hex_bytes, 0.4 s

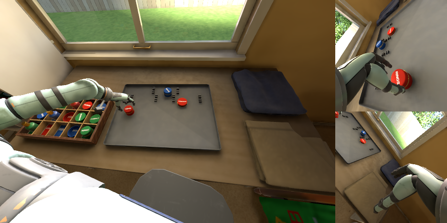R 413 202 8, 0 100 -1, -7 1 100, 81, tips 13 -10 103, 18 89 104, 3 90 105. L -245 485 356, 0 100 -1, -87 0 -48, 39, tips 13 -4 105, 13 -75 105, 5 -37 62. Camera 543, -5 84 55, 100 6 0

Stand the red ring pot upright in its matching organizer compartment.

8058057FF8008007FF0008008008008008008008008008008008019278008007FF830800800800800800800800800800
